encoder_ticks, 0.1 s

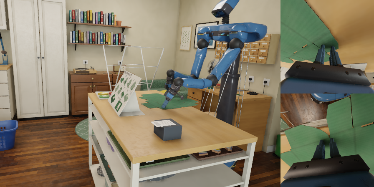R joints -10 8 101 0 -109 10, 471 -143 845, 0 0 -100, 0 100 0, 20. L joints 1 30 65 17 -76 -43, 686 159 850, 34 -28 -90, 65 76 1, 20. Torso joints 689. Base. Camera 1486 1577 1309, -38 -90 -22, -93 38 5
1929,2138,3199,2049,807,2165,20,2056,2388,2793,2244,1187,1562,20,689,0,0,2048

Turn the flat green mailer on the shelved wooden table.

1935,2153,3174,2049,816,2096,20,2061,2349,2855,2200,1146,1631,20,688,0,0,2048
